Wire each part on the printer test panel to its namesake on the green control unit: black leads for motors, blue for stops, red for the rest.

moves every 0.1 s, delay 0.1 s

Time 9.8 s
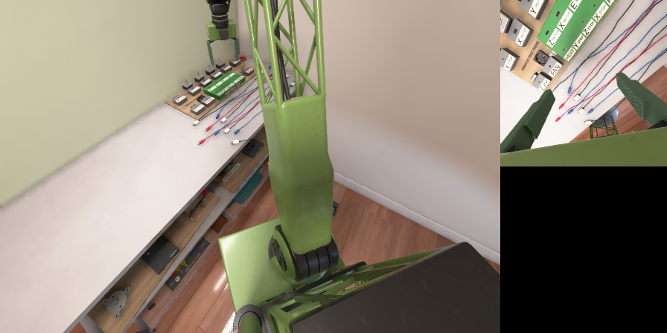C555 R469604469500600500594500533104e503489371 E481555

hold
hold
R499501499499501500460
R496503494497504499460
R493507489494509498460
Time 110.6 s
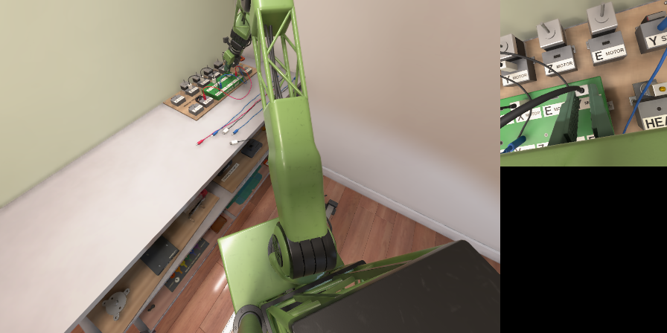C555 R463643525459587528556500583017e508526412 E480555

R499504499499500501500
R499506499
R500506500
R500508500
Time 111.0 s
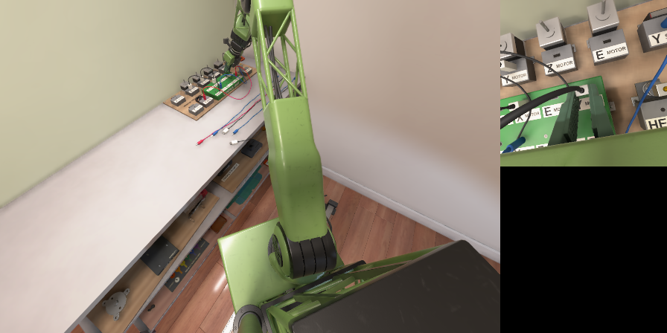C555 R463645525458586528557501582017e508527412 E480555

R500510500
R499513500
R499515501499500499500
R499514501
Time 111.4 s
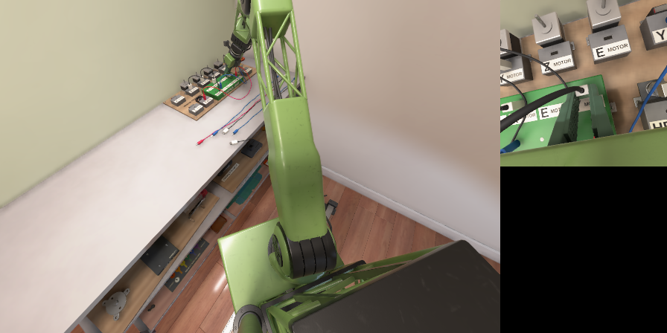C555 R463648525458586528556501583017e508528414 E480555

hold
R499511500
R499505500499500499500
R500501500499500500500
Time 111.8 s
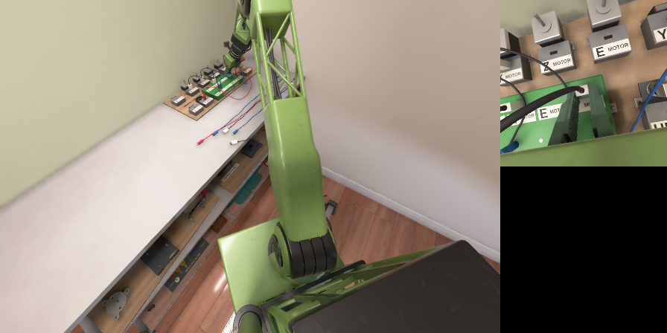C555 R463648525458586528556501583017e508528414 E480555

hold
hold
R500501500500500499510
hold
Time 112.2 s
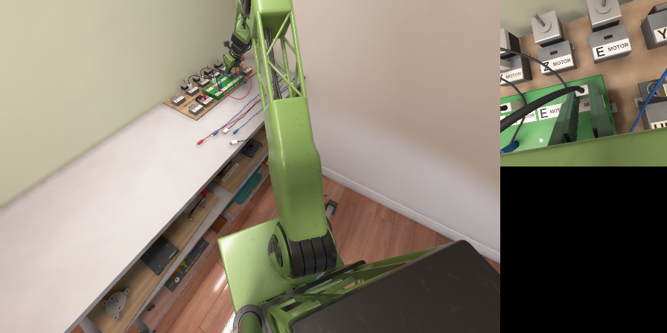C555 R463648525458586528556501583017e508528414 E480555

hold
hold
R500498500
R504490497
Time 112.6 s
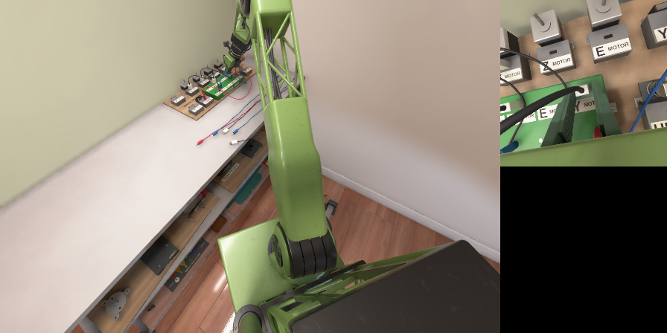C555 R463648525458587528556501583027e508528414 E480555

R508481494500500500494
R508478495498496498500
R504481497496492494500
R505480497495489491500
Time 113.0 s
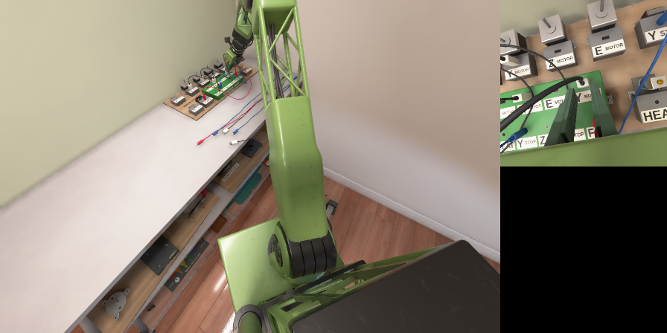C555 R466641523459587526554501584021e510524411 E480555

R508475495495487489500
R515475496495486488500
R520478496495486487500
R526482497495486487500
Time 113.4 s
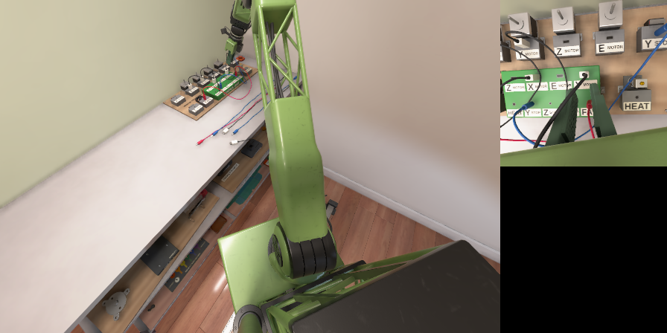C555 R470631521469594512538500593021e509524410 E480555

R529486497496486487500
R532491498497486487500
R532493498498486487500
R533496498498486487500
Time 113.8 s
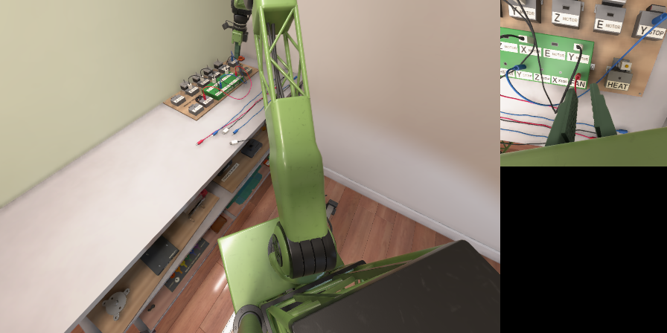C555 R482625520487599502517500598021e510525411 E480555

R533497498499486487500
R534498499500486487500
R533499499501486486500
R534501500502486486500
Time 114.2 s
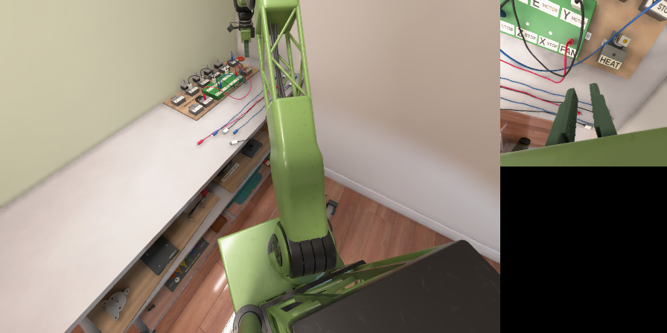C555 R497623519506600500496501600021e512524411 E480555

R534501500502486487500
R534502500503486487500
R533503500504486487500
R532504500504486487500
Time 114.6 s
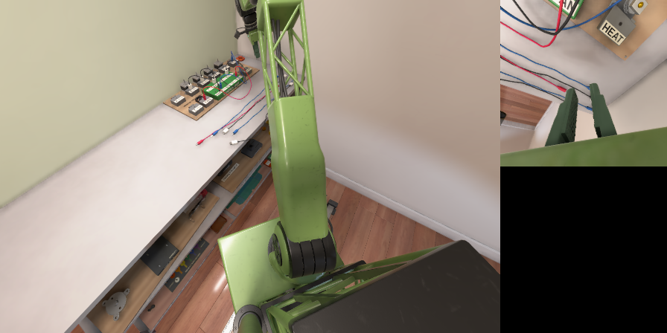C555 R512624519525597506475500597021e513521409 E480555

R532507500505487487500
R531510501506487488500
R529513501506486488500
R525518501507486488500
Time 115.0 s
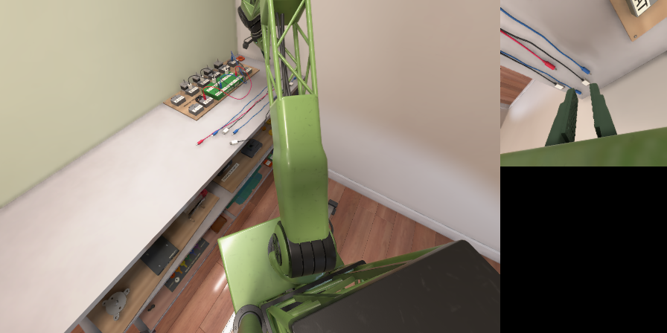C555 R526626520540589520455500589021e516517405 E480555

R520523501508486489500
R514525501508487490500
R508526501507488491500
R504524501507489492500
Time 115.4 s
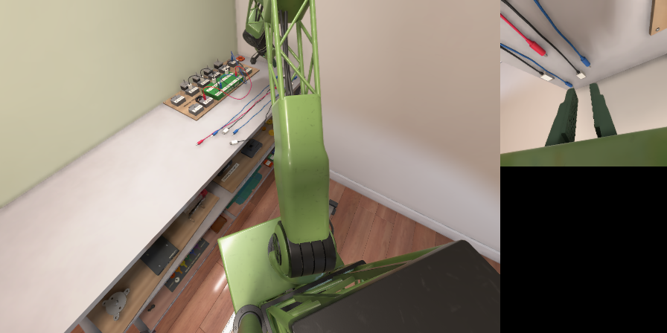C555 R535636520548578539438500578021e517516405 E480555

R502520501507489493500
R500517502507489493500
R500515502508490493500
R500514502508490493500
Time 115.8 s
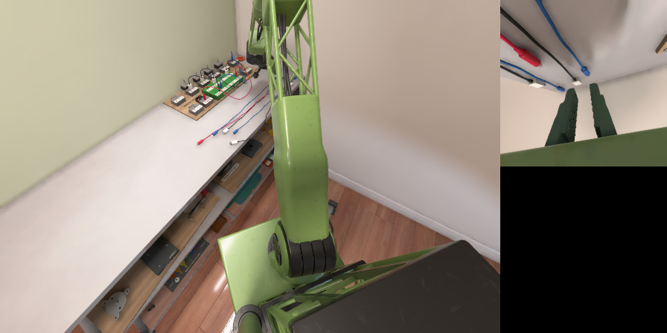C555 R537645521549568555425500567021e516518407 E480555

R500511501507491495500
R500507501505494497500
R500503501503497498500
hold
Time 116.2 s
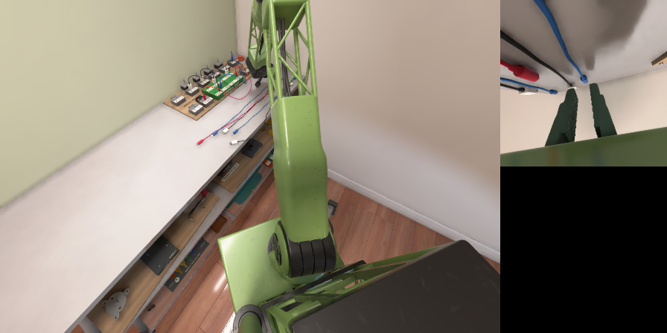C555 R536650521546558567418500557021e517521409 E480555

R500500500500499500500
hold
hold
R505502508
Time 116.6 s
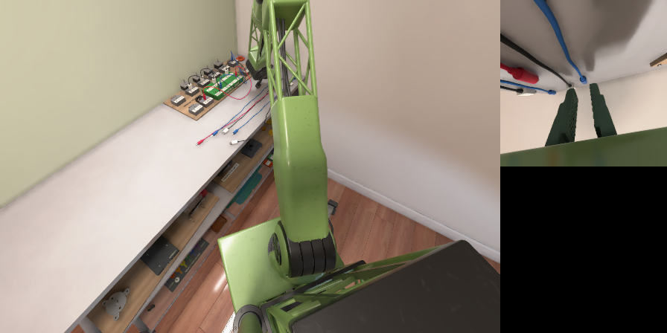C555 R536650521545557568417500555021e517521410 E480555

R511503516500501500500
R514505519
R512505517
R508508512
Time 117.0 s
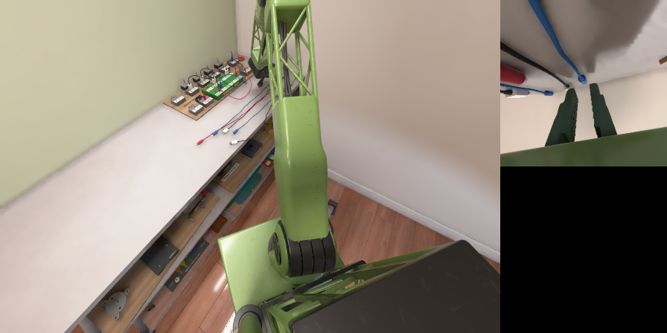C555 R540652527546558568417500556021e519525412 E480555

R505511507
R502510503
R501507501
R500503500
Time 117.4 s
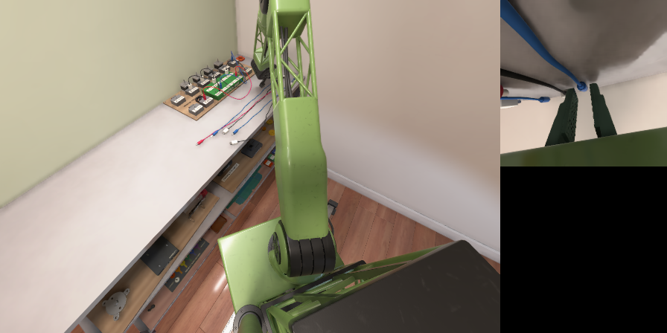C555 R543656530546558568417500556021e521529416 E480555

hold
hold
R500500500500501500490
R500500500500501500490
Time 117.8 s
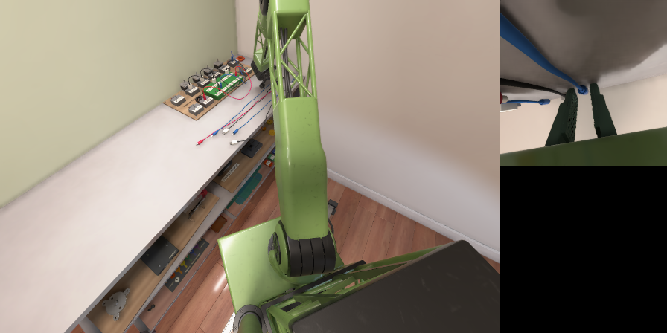C555 R543656530546557568417500556021e521529416 E480555

R499500500500500500479
hold
R500500500
hold
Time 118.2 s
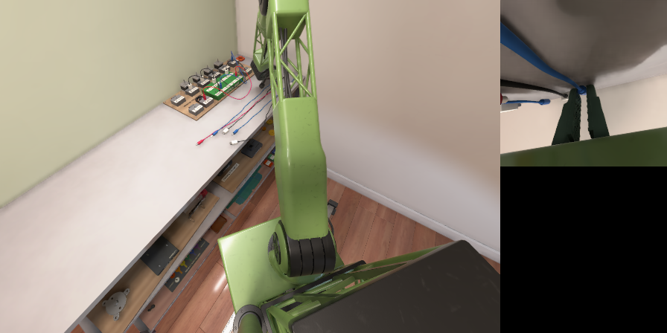C555 R543656530546557567418500557011e520529416 E480555

R500498500499500500500
R500490499496501502500
R500480499492502505500
R500475499491502507500
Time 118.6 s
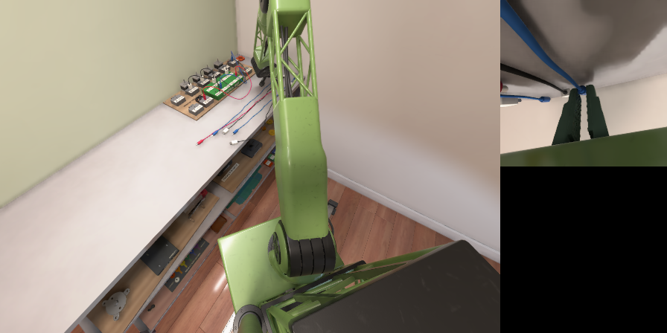C555 R543654530546561564418501558011e521528415 E480555

R498477498492502507500
R497477498492503506500
R497477499492503505500
R494477497492502506500
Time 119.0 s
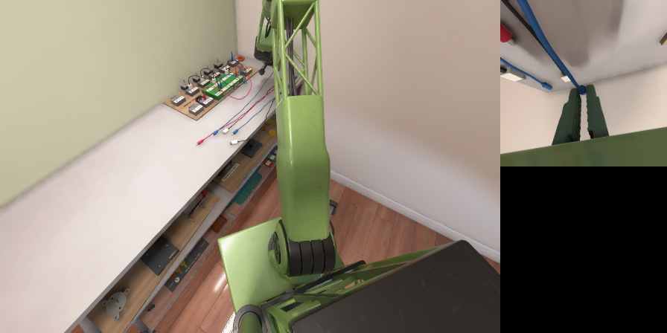C555 R542644529542572556420500560011e523521410 E480555

R490476495492502507500
R487475494492502507500
R483476492491502507500
R473478488489503509500
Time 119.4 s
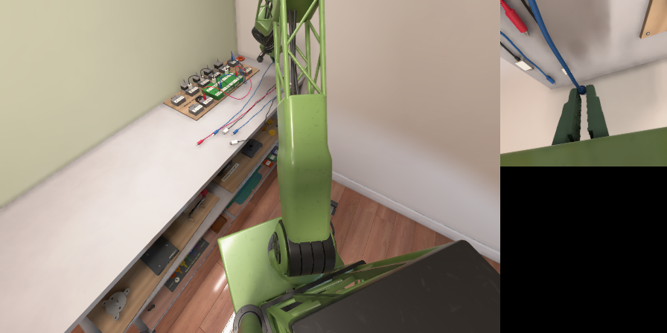C555 R537632527535583544422500563011e523515405 E480555

R462481484487504510500
R455485481486504512500
R451489479486504513500
R449494478486504513500
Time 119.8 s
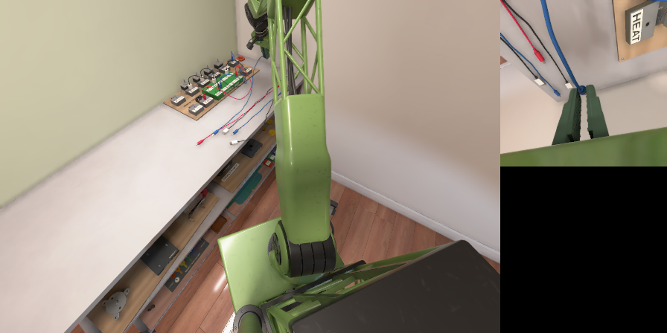C555 R520624520523594525426500567011e519512402 E480555

R449497478485505513500
R449500478485505514500
R448501478486505515500
R449504478486504514500
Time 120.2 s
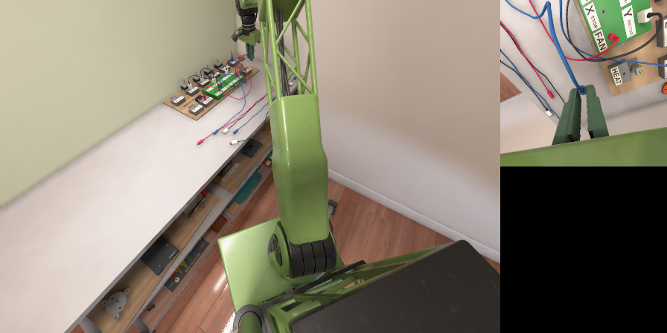C555 R498623510504600504431500572011e513514403 E480555

R450507478486504514500
R450511478487505515500
R452514479487505515500
R461523484487505515500
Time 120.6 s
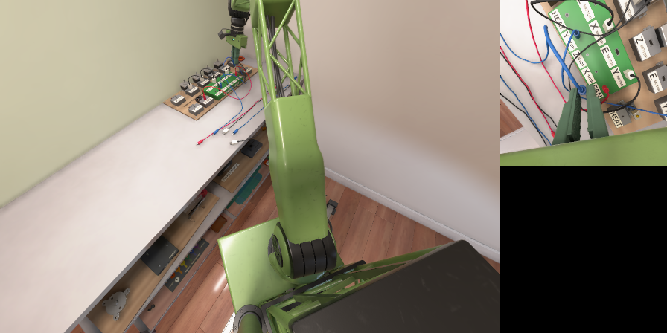C555 R475626501482597485435500576011e508518406 E480555

R471531488487505515500
R484530492488505515500
R493527496490504513500
R499520499493503510500
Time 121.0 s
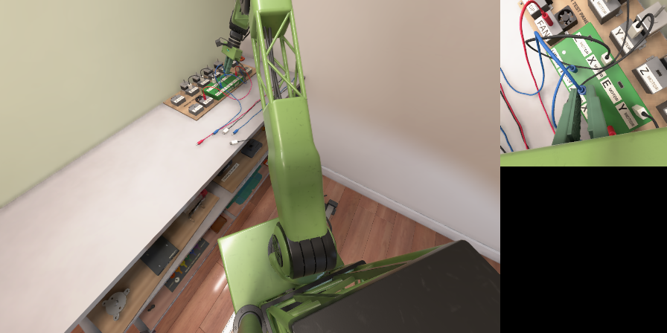C555 R464637496461587471440500580011e508528413 E480555

R500514499495502506500
hold
R501503500
hold
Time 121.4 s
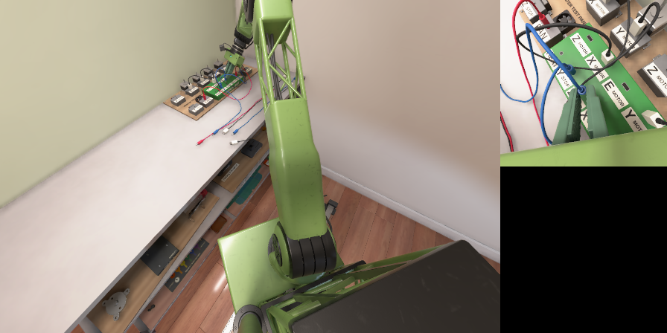C555 R464642496453582467442500581011e510534418 E480555

hold
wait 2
R500502500
R500505500
R500507500
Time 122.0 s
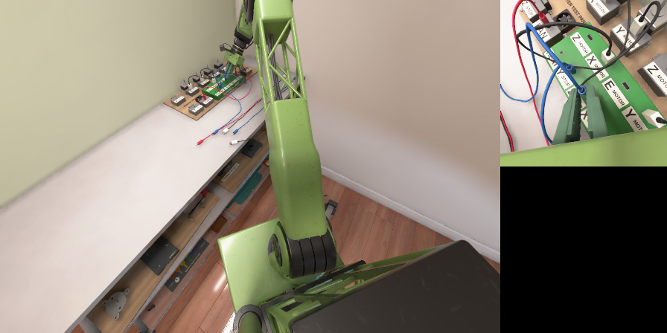C555 R464642496454582467442500582011e510534418 E480555

R500507500
R500508499
R500509499
R499510500
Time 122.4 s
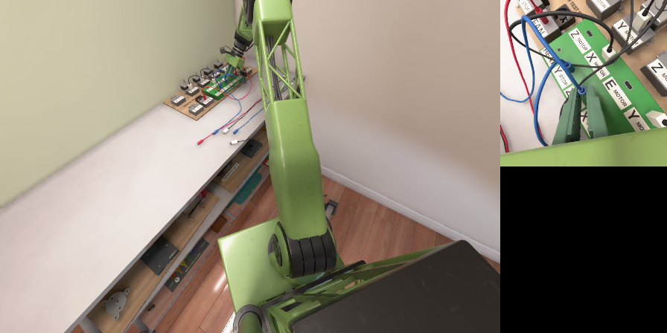C555 R464645496453582467442500582011e510535419 E480555

R499511499
R499514499
R499514499
hold
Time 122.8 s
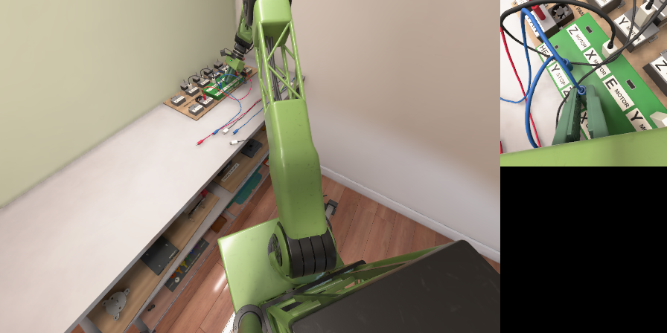C555 R463648497453582467442500582011e510537420 E480555

hold
R500508499
R500502499
R500501499
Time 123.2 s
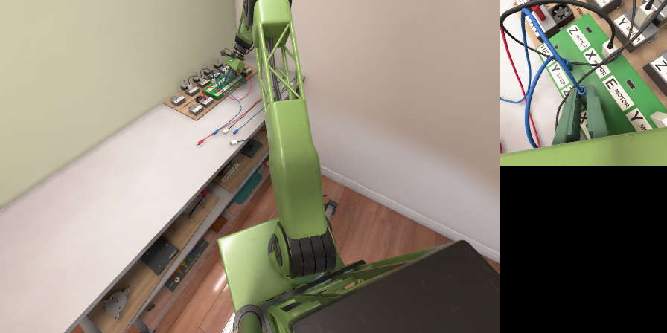C555 R464648497452581467442500582011e510537420 E480555

hold
hold
R500500499499500500510
hold
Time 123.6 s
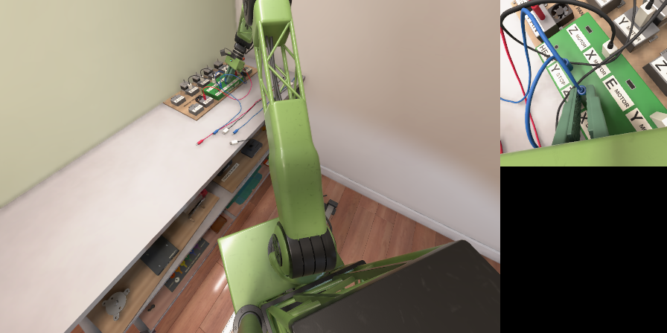C555 R464647496453582467442500582011e510536419 E480555

hold
R500501500
R503495502
R508485506
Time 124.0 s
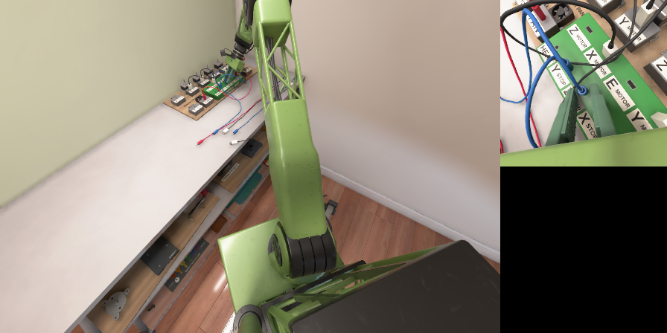C555 R464648496453582466442501582021e510536420 E480555

R509480507501502499500
R506483505503507496500
R503484502504512494500
R503481502504515492500
